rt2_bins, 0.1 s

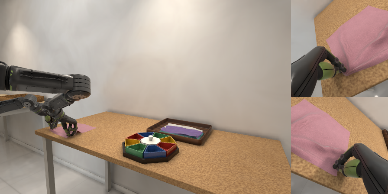R 458 -55 14, 1 4 -100, 100 -4 1, 0, tips 12 50 123, 24 47 124, 6 64 124, -10 40 66, -21 39 60. L 470 147 14, 0 -5 -100, -100 1 0, 0, tips 10 -52 122, 24 -45 124, 6 -66 123, -10 -41 57, -22 -41 51. Base. Camera -138 -962 386, 84 52 -14, 53 -85 1

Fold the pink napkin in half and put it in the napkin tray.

0 128 128 128 128 128 128 255 128 121 128 128 136 129 128 128 128 128 128 128 128 128 128 128 128 128 128 128 128 255 128 128 128 128 128 128 128 128 128 128 128 128 128 128 128 128 128 128
